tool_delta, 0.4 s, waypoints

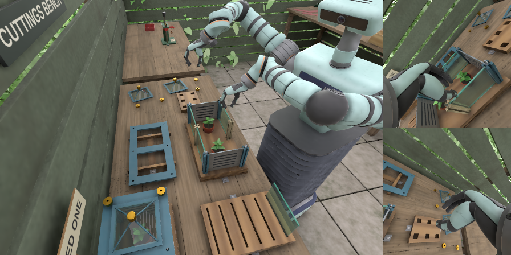R 7 399 835, 0 100 0, -95 0 30, 29, tips 13 19 104, 20 60 105, 6 60 105. L 153 504 665, -6 100 -1, 99 6 15, 17, tips 13 -24 105, 20 -54 105, 5 -54 105. Base. Camera 690, -1 69 72, 100 1 0

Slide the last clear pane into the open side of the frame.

R501500500500500500500t500500500i500500500m500500500 L354521491497500498503t500502500i500498500m500498500 B500500500
